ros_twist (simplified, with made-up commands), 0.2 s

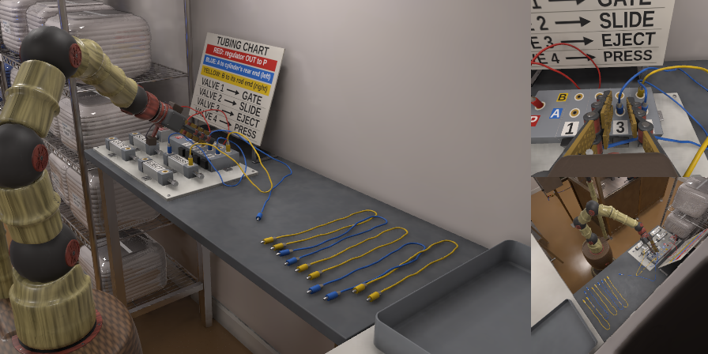R 615 365 94, 82 4 -57, 5 -100 0, 24. Camera -170 -1027 635, 54 75 -39, 81 -59 0

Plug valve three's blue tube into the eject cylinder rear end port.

twist: {linear: {x: -0.083, y: -0.019, z: 0.172}, angular: {x: 0.02, y: 0.04, z: 0.00}}
gripper: {position: 0.024}
